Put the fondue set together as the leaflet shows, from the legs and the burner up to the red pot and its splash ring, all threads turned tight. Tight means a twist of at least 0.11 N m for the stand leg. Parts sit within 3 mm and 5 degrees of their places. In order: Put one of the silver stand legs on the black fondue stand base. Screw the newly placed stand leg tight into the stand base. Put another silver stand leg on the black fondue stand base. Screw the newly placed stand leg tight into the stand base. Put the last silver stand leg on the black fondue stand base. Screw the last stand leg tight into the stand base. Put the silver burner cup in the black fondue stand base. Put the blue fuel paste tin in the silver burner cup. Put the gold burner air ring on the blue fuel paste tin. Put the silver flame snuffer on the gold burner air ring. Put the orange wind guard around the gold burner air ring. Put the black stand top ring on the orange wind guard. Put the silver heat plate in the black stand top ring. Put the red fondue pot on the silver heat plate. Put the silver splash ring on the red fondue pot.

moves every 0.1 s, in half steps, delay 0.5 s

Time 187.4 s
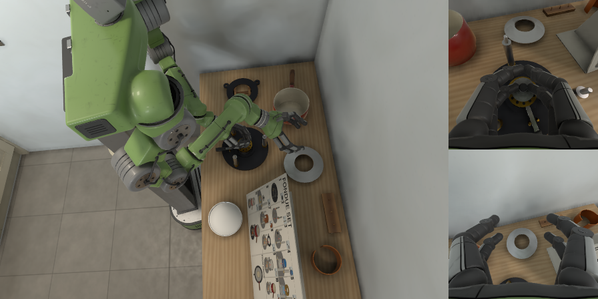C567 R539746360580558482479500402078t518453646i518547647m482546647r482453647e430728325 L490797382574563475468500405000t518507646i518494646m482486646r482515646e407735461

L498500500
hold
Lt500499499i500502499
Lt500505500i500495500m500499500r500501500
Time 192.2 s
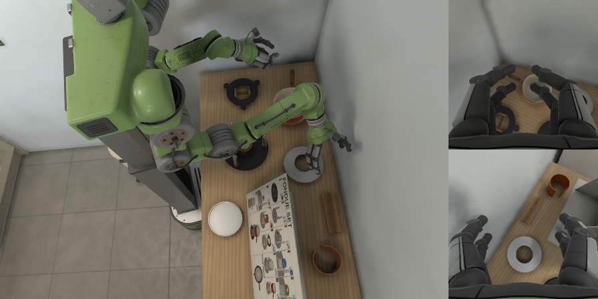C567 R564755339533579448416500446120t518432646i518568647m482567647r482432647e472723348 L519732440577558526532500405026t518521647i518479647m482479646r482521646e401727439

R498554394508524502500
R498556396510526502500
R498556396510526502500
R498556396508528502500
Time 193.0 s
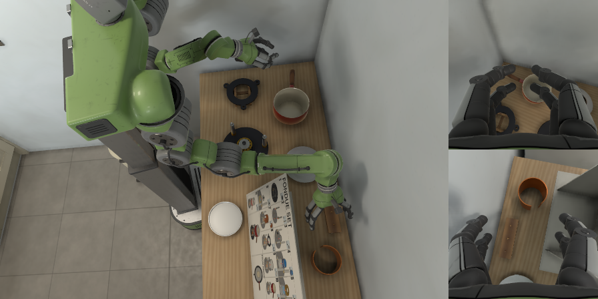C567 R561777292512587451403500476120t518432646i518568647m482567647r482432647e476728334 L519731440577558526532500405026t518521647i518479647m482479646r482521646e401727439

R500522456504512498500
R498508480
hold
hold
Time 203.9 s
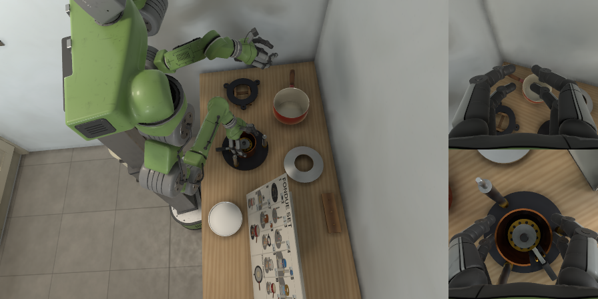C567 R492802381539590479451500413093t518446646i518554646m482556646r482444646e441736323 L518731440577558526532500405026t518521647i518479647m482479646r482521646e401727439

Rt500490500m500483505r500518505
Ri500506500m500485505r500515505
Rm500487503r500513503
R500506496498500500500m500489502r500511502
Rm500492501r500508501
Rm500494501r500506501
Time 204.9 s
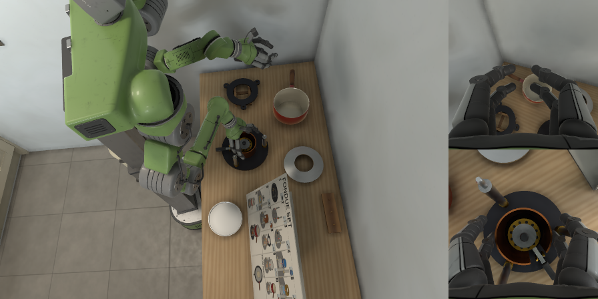C567 R492802381539590479451500413121t518432647i518569646m482557650r482443650e441736323 L518731440577558526532500405026t518521647i518479647m482479646r482521646e401727439

Rm500504499r500496499
Rm500507498r500494498
Rm500508498r500492498
Rr500493498
R500500500m500504499
R500502498m500502499
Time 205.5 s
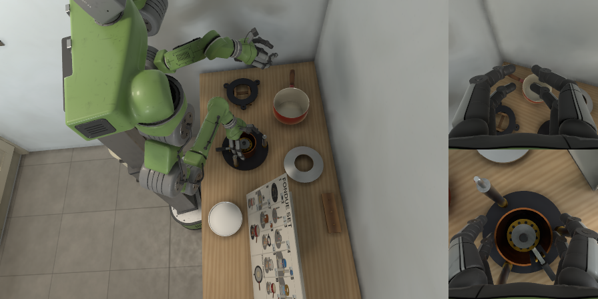C567 R492802381539590478451500413121t518432647i518569646m482559649r482442649e441736323 L518731440577558526532500405026t518521647i518479647m482479646r482521646e401727439

R500502498
hold
hold
R500478500
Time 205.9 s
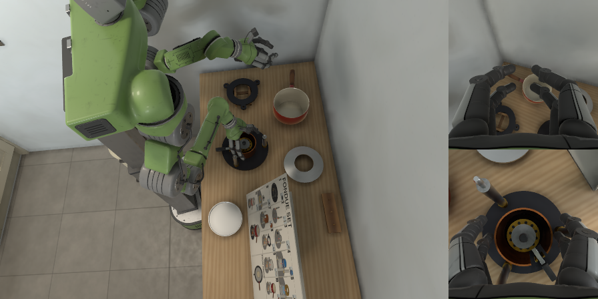C567 R492802381539590478451500413121t518432647i518569646m482566647r482434647e441736323 L518731440577558526532500405026t518521647i518479647m482479646r482521646e401727439

R504456500
R518444496498500496500
R536436492496498494500
R554428490494498492500
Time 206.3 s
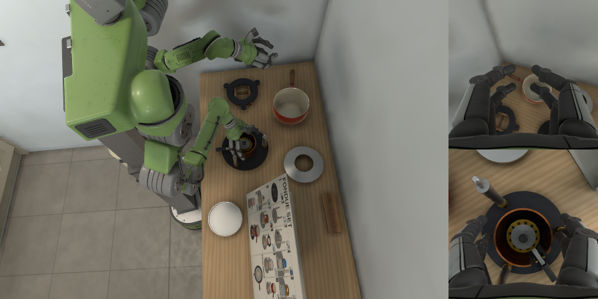C567 R492802381539590478451500413121t518432647i518569646m482568647r482432647e441736323 L518731440577558526532500405026t518521647i518479647m482479646r482521646e401727439

R568422488494498488500
R574422484492498486500
R574422482492496486500
R574420480492496484500
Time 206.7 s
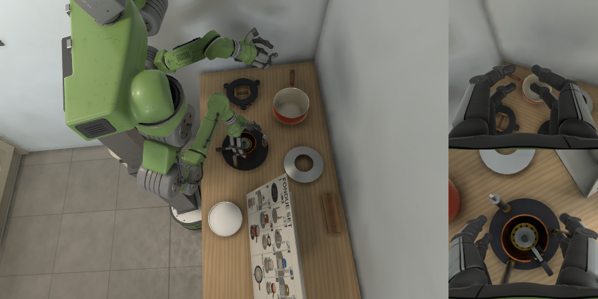C567 R494793380540589478451500413121t518432647i518569646m482568647r482432647e440734323 L518731440577558526532500405026t518521647i518479647m482479646r482521646e401727439

R574420476492496484500
R572422472492496482500
R570426468490496480500
R564426456490496480500
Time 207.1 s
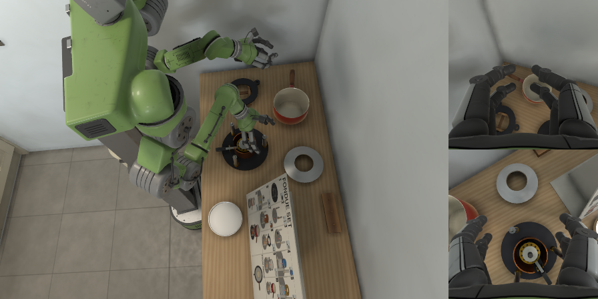C567 R509776377547584475453500412121t518432647i518569646m482568647r482432647e440731327 L518731440577558526532500405026t518521647i518479647m482479646r482521646e401727439

R558426446490494480500
R546428434492494480500
R534430426492496482500
R522436424492496484500
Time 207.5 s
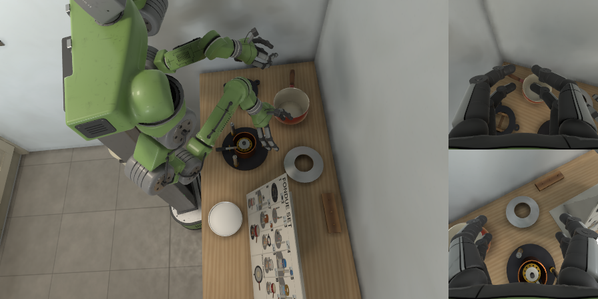C567 R526759372558577472456501410121t518432647i518569646m482568647r482432647e441729332 L518731440577558526532500405026t518521647i518479647m482479646r482521646e401727439

R514446430494498484500
R508460446494498488500
R504474464496498492500
R502486482498500496500
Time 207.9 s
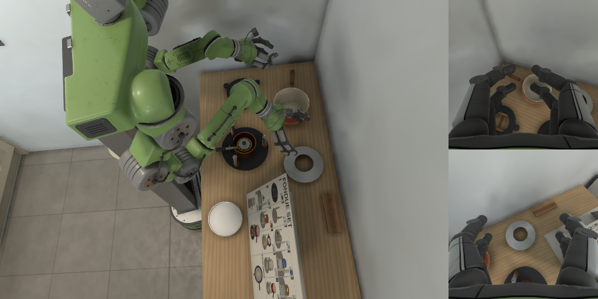C567 R538743359569566470460501408121t518432647i518569646m482568647r482432647e440728332 L518731440577558526532500405026t518521647i518479647m482479646r482521646e401727439

hold
hold
hold
B500499500
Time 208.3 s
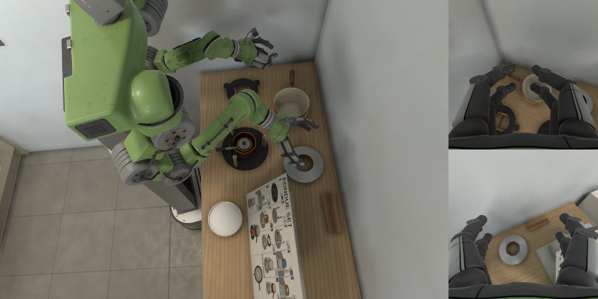C567 R541732345575558469462500407121t518432647i518569646m482568647r482432647e433727331 L518731440577558526532500405026t518521647i518479647m482479646r482521646e401727439

B496492500
B489479501
B482465501
B478456501
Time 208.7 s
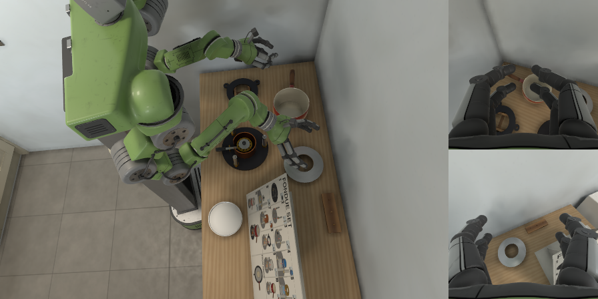C567 R542731344576557469462500408121t518432647i518569646m482568647r482432647e432727330 L518731440577558526532500405026t518521647i518479647m482479646r482521646e401727439

B477454501
B479458501
B484469501
B492484501
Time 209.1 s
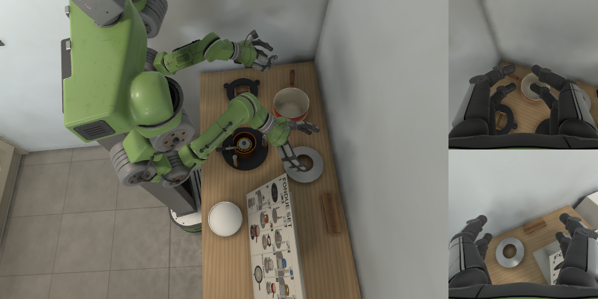C567 R541731341576557469462499408121t518432647i518569646m482568647r482432647e431727326 L517732436577558526532499405026t518521647i518479647m482479646r482521646e400727435

hold
hold
hold
hold
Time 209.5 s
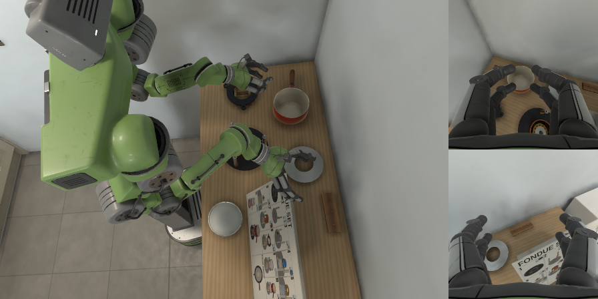C567 R535731315576558470462501407121t518432647i518569646m482568647r482432647e426727306 L511731411577557527532501405026t518521647i518479647m482479646r482521646e395727414

hold
hold
hold
hold
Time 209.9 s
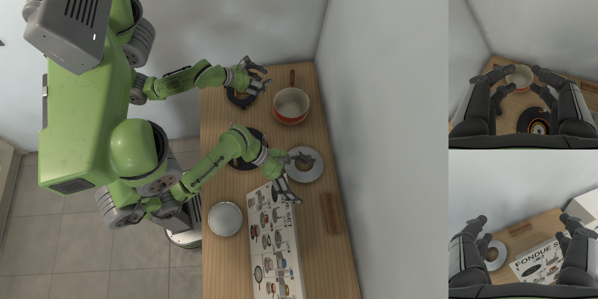C567 R535731317576557469463500407121t518432647i518569646m482568647r482432647e426727301 L511732413577558526533499406026t518521647i518479647m482479646r482521646e394727409

hold
L502504508498498502500m500499500
L512514514498490508500t500506500i500494500m500494500r500506500
L524526524496480514500t500512500i500488500m500488500r500512500
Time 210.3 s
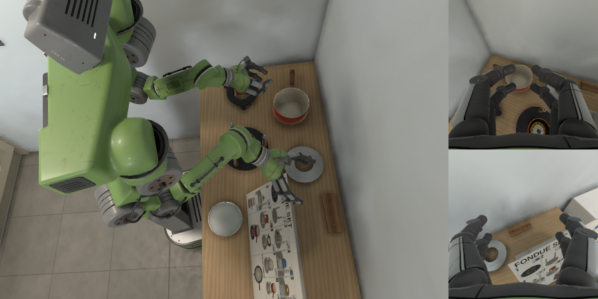C567 R535731315576557469462501407121t518432647i518569646m482568647r482432647e426727302 L511731411577558526532500405026t518521647i518479647m482479646r482521646e394727410

L540542536490468522500t500516500i500484500m500484500r500516500
L550558548484460528500t500517500i500482500m500482500r500518500
L550566558480454528500t500517500i500482500m500482500r500518500
L544572564478452528500t500517500i500481500m500481500r500519500
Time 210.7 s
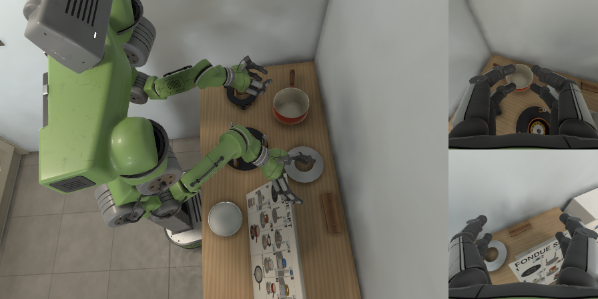C567 R535731316576557469462500407121t518432647i518569646m482568647r482432647e426727301 L511732412576559527534500406026t518521647i518479647m482479646r482521646e394727410

L530578570476454526500t500518500i500481500m500481500r500519500
L514582572476456524500t500518500i500481500m500481500r500519500
L488584568478462518500t500516500i500482499m500482500r500518500
L464584562482468512500t500513499i500486499m500486499r500514499
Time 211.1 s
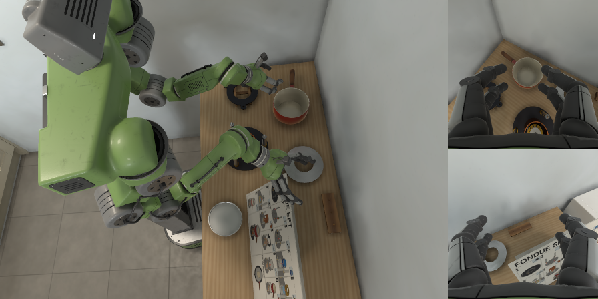C567 R535731315576557469462500407121t518432647i518569646m482568647r482432647e426727301 L520743421556573538556499417063t518540647i518461647m482461647r482539647e411727406

L446582556482472510500
L436580550482474510500t500504500
L432582544480472510500t500502500i500499500
L432582540478468508500m500499500r500501500
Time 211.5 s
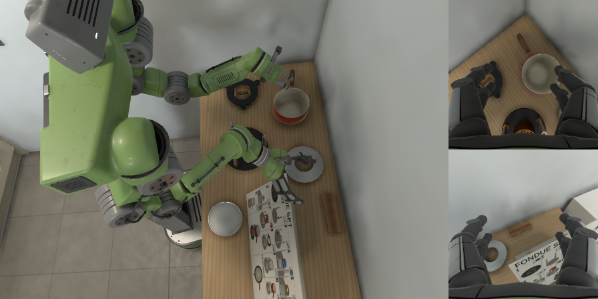C567 R535731316576558469462500407121t518432647i518569646m482568647r482432647e426727301 L525761437528588538581500441110t518563647i518437648m482437647r482563647e432726406

L432580538476464508500
L430580534474464508500
L432576530474466504500
L438566526478468502500
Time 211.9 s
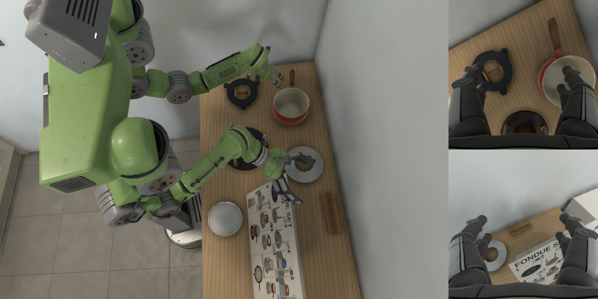C567 R535731316576557469462500407121t518432647i518569646m482568647r482432647e426727301 L512779448513595529592500460126t518574647i518426647m482427646r482573646e432729409

L452548520484476502500
L466532512488484502500
L484516506494492500500
hold
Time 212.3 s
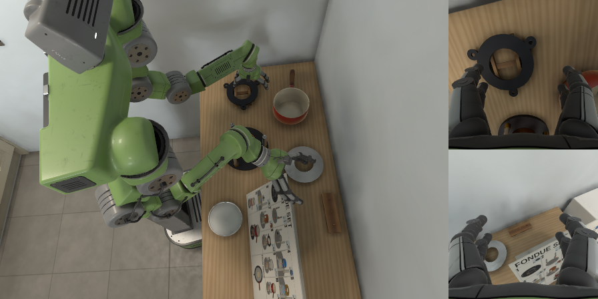C567 R535731316576557469462500407121t518432647i518569646m482568647r482432647e426727301 L497798455502599512599500485126t518574646i518426647m482426646r482574646e429733411

hold
hold
hold
hold
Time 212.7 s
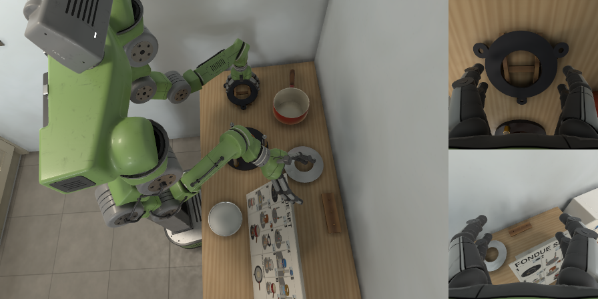C567 R535731316576557469462500407121t518432647i518569646m482568647r482432647e426727301 L488807459500600500600500501126t518574646i518426647m482426646r482574646e427735413

hold
L498498498
hold
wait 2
Lt500501499i500498499m500498499r500502499
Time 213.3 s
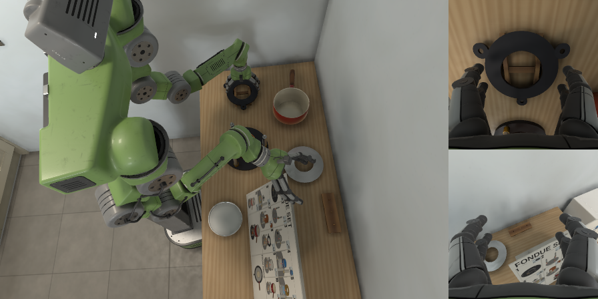C567 R535731316576557469462500407121t518432647i518569646m482568647r482432647e426727301 L488808459500600500600500502126t518574646i518426647m482426646r482574646e427735413

Lt500509495i500491496m500491496r500509496
Lt500518489i500481490m500481490r500519490
Lt500523484i500476485m500476485r500524485
Lt500518486i500480486m500480486r500520486
Lt500510491
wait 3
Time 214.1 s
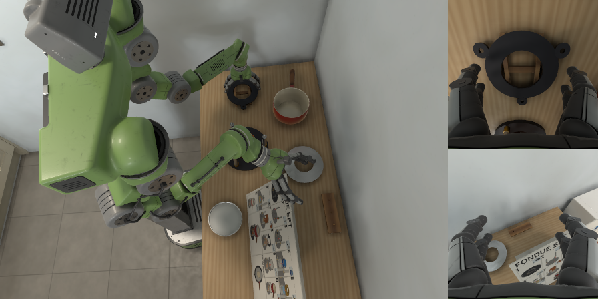C567 R535731316576557469462500407121t518432647i518569646m482568647r482432647e426727301 L488807459500600500600500502126t518583641i518417643m482417643r482583642e427735413

L496516498t500495504i500506503m500506503r500494503
L494532496
L494536496r500495503
L498532498t500495504i500505503m500506503r500494503
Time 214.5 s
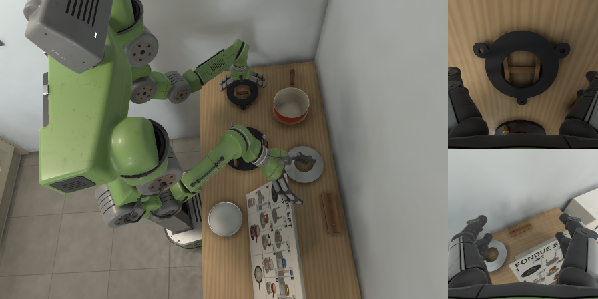C567 R535731316576557469462500407121t518432647i518569646m482568647r482432647e426727301 L488807459500600500600500502126t518601627i518398629m482398629r482602629e427735413

L498528500t500494505i500505503m500505503r500495503
L498526498t500494505i500505504m500505504r500495504
L498514500t500495504i500505503m500504503r500496503
Li500504502m500505503r500495503
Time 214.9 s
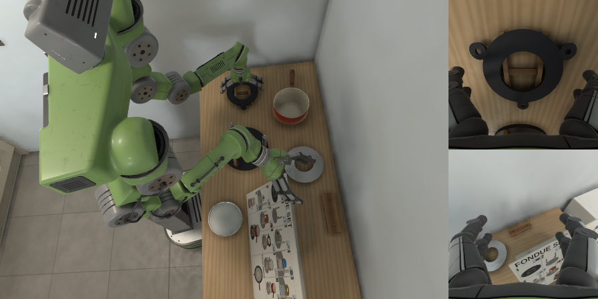C567 R535731316576557469462500407121t518432647i518569646m482568647r482432647e426727301 L488812458500600500600500502126t518597631i518404632m482404632r482596633e427736413

Li500502501m500502501r500498501
Lt500497502i500503502m500503502r500497502
Lt500492505i500508505m500507505r500492505
Lt500488507i500511507m500511507r500489507
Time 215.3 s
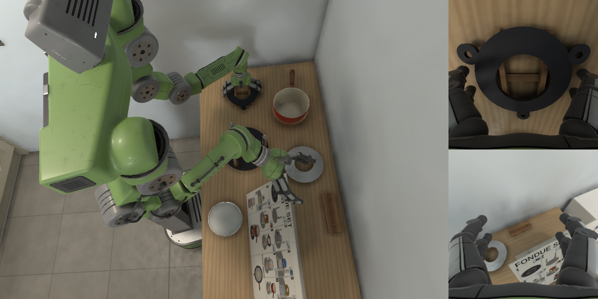C567 R535731316576557469462500407121t518432647i518569646m482568647r482432647e426727301 L487818458500600500600500502126t518591636i518409636m482409636r482591636e428737414

Lt500498502i500502502m500502502r500498502
Lt500499500i500504501m500505501r500495502
Lt500493502i500512504m500513504r500487504
Lt500488504i500519506m500519506r500480506
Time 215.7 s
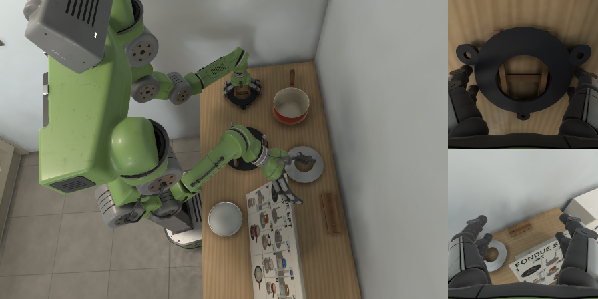C567 R535731316576557469462500407121t518432647i518569646m482568647r482432647e426727301 L487818458500600500600500502126t518587639i518413638m482413638r482587638e428737414

Li500517506r500481507
Lr500481507
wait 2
L500478496
L504456490
L516436474
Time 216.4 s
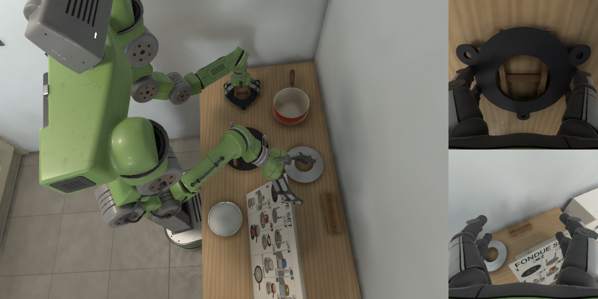C567 R535731316576557469462500407121t518432647i518569646m482568647r482432647e426727301 L487818458500600500600500502126t519580642i518420642m482420642r482581641e428737414

L522424450500502498500
L528420434500504500500
L532422426500506500500
L534426422498506500500
L536428420498508500500
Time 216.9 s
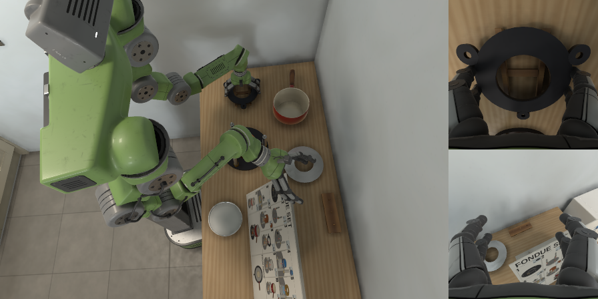C567 R535731316576557469462500407121t518432647i518569646m482568647r482432647e426727301 L488813457500600500600500502126t519580642i518420642m482420642r482581641e427737413

L536432418498514500500
L534436416498518500500
L531444410500526500500
L527454404500532500500
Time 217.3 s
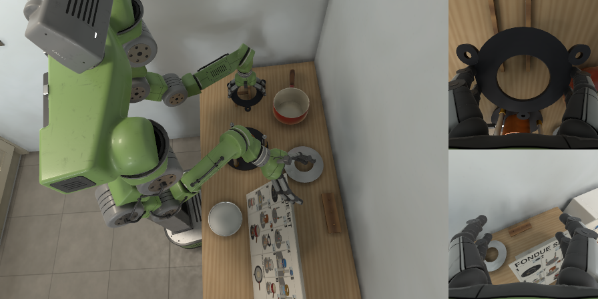C567 R535731316576557469462500407121t518432647i518569646m482568647r482432647e426727301 L494797443500600501600500499126t519580642i518420642m482420642r482581641e425734409

L507474398498532500500
L485492396498530500500
L461510402498524500500
L449518408498520498500
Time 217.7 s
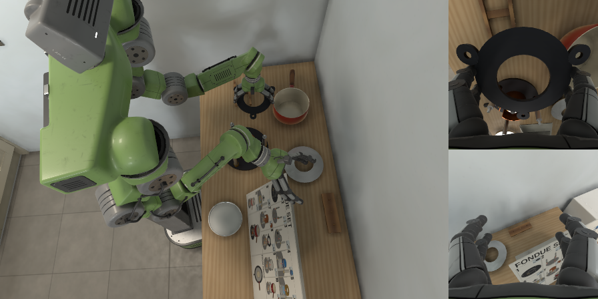C567 R535731316576557469462500407121t518432647i518569646m482568647r482432647e426727301 L502784425500600500599500487126t519580642i518420642m482420642r482581641e427730408

L444524416498516500500
L446526426498512500500
L456520446498506500500
L470512464498504500500
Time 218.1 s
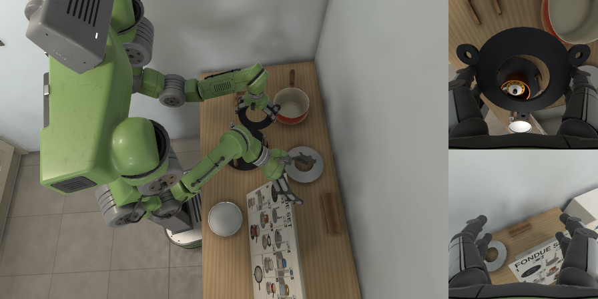C567 R535731316576557469462500407121t518432647i518569646m482568647r482432647e426727301 L502781403500600501594501465126t519580642i518420642m482420642r482581641e427729405

L486504482
L494500494
hold
hold
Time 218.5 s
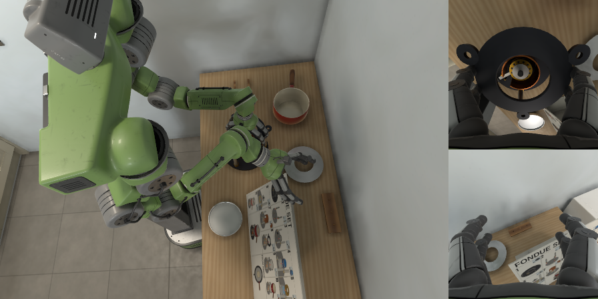C567 R535731316576557469462500407121t518432647i518569646m482568647r482432647e426727301 L491786386500600501589500455126t519580642i518420642m482420642r482581641e418731404

hold
L498500502
L498504502
L498506502498500500500
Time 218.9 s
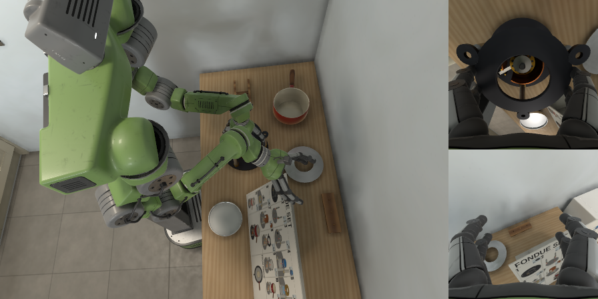C567 R535731316576557469462500407121t518432647i518569646m482568647r482432647e426727301 L489788382500600500589500454126t519580642i518420642m482420642r482581641e415732405

L498506502
L498506502
L498508502
L498508500
L498508500
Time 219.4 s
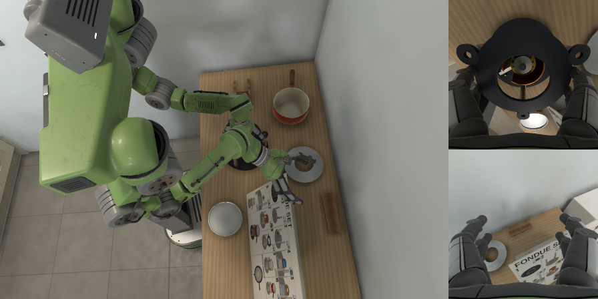C567 R535731316576557469462500407121t518432647i518569646m482568647r482432647e426727301 L488789383500600500589500454126t519580642i518420642m482420642r482581641e415732405

L498506500
L498506500
L498504500
hold
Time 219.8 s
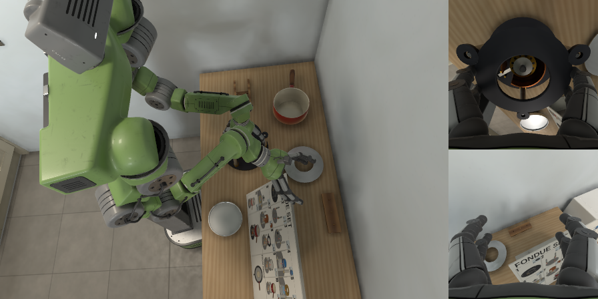C567 R535731316576557469462500407121t518432647i518569646m482568647r482432647e426727301 L489791383500600499589500454126t519580642i518420642m482420642r482581641e415733405

L498496500
hold
hold
hold
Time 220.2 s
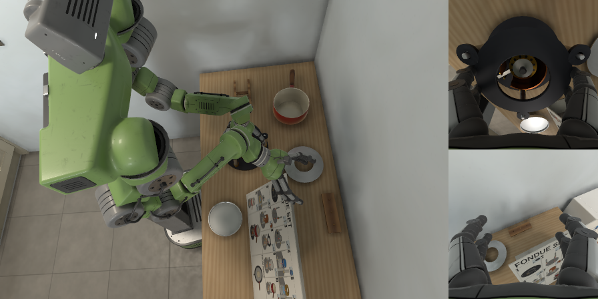C567 R535731316576557469462500407121t518432647i518569646m482568647r482432647e426727301 L488794383500600499589500454126t519580642i518420642m482420642r482581641e415734405

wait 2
L498500500t499494503i500510504m500511505r500488505
Lt500499500i500502501m500503501r500497501
Lt500501500i500499500m500499500r500501500
Lt500501499i500499499m500499499r500501499
Lt500502499i500498499m500498499r500502499
Lt500502498i500498498m500498498r500502498
hold
Lt500503498m500498499
Lt500503498i500498499r500502499
Li500497499m500498499r500502499
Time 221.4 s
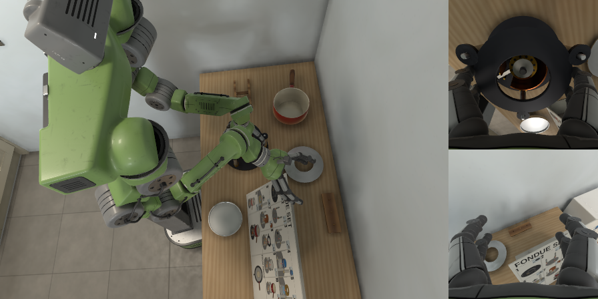C567 R535731316576557469462500407121t518432647i518569646m482568647r482432647e426727301 L488794383500600499589500454126t519583641i518417640m482417640r482583640e415734405

Lt500502499m500498499r500502499
Lr500502499
Li500499500
Lm500499500
hold
hold
L500500502
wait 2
R486516506t500499500m500501500r500499500 L498478500
R470536514500502500500t500494500i500505500m500506500r500494500 L500456504502500500500
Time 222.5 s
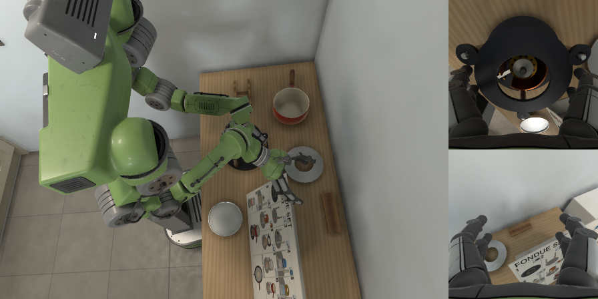C567 R535731316576557469462500407121t518432647i518569646m482568647r482432647e426727301 L488794383500600499589499454126t519588638i518412638m482412638r482587638e415734405

R454558524500504500500t500495500 L508442518506502498500
R442574530500504500500 L518436536510504496500
R436584530500506502500 L528432552514504494500
R432588528500506502500 L534428564518506492500
